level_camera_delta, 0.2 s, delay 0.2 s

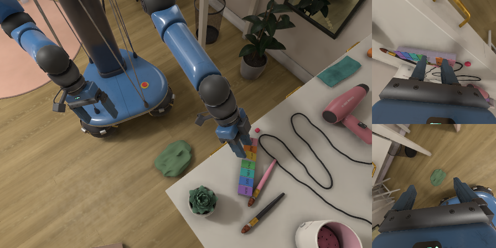R -298 663 346, 27 92 -28, -96 27 -4, 94. L 160 643 224, 45 81 -38, 48 14 87, 38. Camera 1395, -2 90 43, 100 2 0

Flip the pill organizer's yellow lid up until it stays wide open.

R501501499500500500500 L499508502501499502500
